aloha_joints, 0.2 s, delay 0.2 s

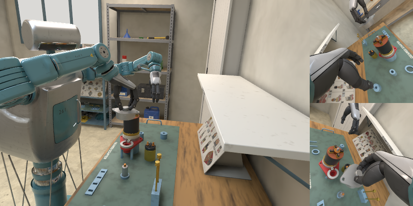R joints 125 47 -89 119 89 -70 42, 475 -114 1081, 0 -1 -100, 82 57 -1, 19, tips 16 30 124, 24 64 125, 6 64 125. L joints 102 46 -72 91 106 -75 -25, 545 170 1048, 0 0 -100, -34 94 0, 71, tips 16 -4 124, 24 -90 125, 7 -90 125. Torso joints 238. Base. Camera 689 -817 1327, -13 95 -30, 99 15 4
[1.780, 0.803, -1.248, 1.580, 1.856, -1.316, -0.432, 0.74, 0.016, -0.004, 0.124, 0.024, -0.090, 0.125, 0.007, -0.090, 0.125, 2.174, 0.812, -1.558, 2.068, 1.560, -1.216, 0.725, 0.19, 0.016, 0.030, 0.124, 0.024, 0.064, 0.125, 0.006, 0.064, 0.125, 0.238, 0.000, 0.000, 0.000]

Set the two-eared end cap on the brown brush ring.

[1.775, 0.804, -1.250, 1.581, 1.855, -1.311, -0.434, 0.74, 0.015, -0.004, 0.124, 0.023, -0.089, 0.125, 0.007, -0.091, 0.125, 2.165, 0.514, -1.553, 1.973, 1.493, -1.206, 0.897, 0.04, 0.016, 0.041, 0.121, 0.023, 0.059, 0.124, 0.006, 0.058, 0.123, 0.240, 0.000, 0.000, 0.000]
